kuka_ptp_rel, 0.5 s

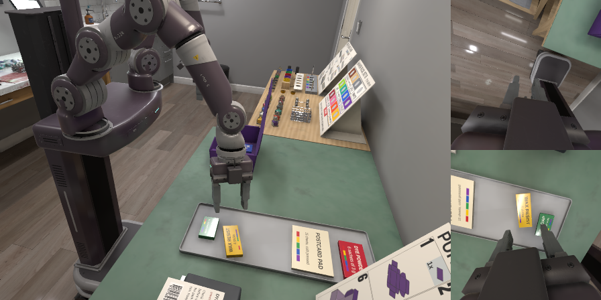R joints 7 39 6 101 -21 29 77, 491 -281 95, 8 -18 -98, -92 -40 0, 60. L joints 46 11 13 137 1 19 -42, 232 365 125, 0 0 -100, 8 -100 0, 28. Torso joints 684. Base. Camera 563 -820 574, -15 85 -51, 98 20 5

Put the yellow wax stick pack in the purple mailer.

R: PTP_REL {A1 4.28, A2 5.95, A3 0.43, A4 -5.64, A5 -0.34, A6 -1.05, A7 0.82}
L: PTP_REL {A1 0.09, A2 -0.09, A3 0.01, A4 0.10, A5 0.06, A6 -0.05, A7 -0.15}
